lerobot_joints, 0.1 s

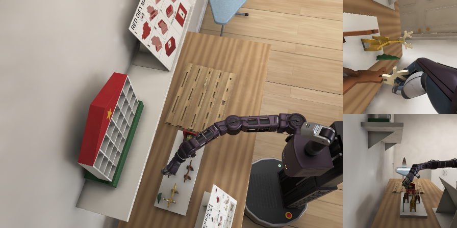R joints 87 9 -88 40 92 -35 -65, 748 -3 181, 67 -15 -73, 22 98 0, 1, tips 12 32 105, 17 46 106, 2 46 105, -10 58 103, -23 59 92. Torso joints 652. Base. Camera 603 419 1794, 6 -42 -90, -100 2 -8
{"j1.pos": 87.1, "j2.pos": 9.1, "j3.pos": -88.0, "j4.pos": 40.3, "j5.pos": 92.4, "j6.pos": -34.7, "j7.pos": -64.5, "grip.pos": 2, "thumb_x.pos": 12.4, "thumb_y.pos": 32.1, "thumb_z.pos": 104.7, "index_x.pos": 17.4, "index_y.pos": 46.4, "index_z.pos": 105.7, "middle_x.pos": 2.5, "middle_y.pos": 45.6, "middle_z.pos": 105.4, "ring_x.pos": -10.5, "ring_y.pos": 58.0, "ring_z.pos": 102.6, "little_x.pos": -23.3, "little_y.pos": 59.2, "little_z.pos": 91.5, "t1.pos": 652.2, "forward.pos": 0.0, "left.pos": 0.0, "turn_left.pos": 0.0}

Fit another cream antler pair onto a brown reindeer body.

{"j1.pos": 86.5, "j2.pos": 9.3, "j3.pos": -87.9, "j4.pos": 40.6, "j5.pos": 92.2, "j6.pos": -34.1, "j7.pos": -64.6, "grip.pos": 0, "thumb_x.pos": 12.8, "thumb_y.pos": 44.8, "thumb_z.pos": 100.1, "index_x.pos": 17.0, "index_y.pos": 39.7, "index_z.pos": 103.4, "middle_x.pos": 3.4, "middle_y.pos": 40.7, "middle_z.pos": 103.6, "ring_x.pos": -10.4, "ring_y.pos": 58.5, "ring_z.pos": 102.6, "little_x.pos": -23.2, "little_y.pos": 59.8, "little_z.pos": 91.8, "t1.pos": 652.2, "forward.pos": -0.2, "left.pos": 0.0, "turn_left.pos": 0.0}
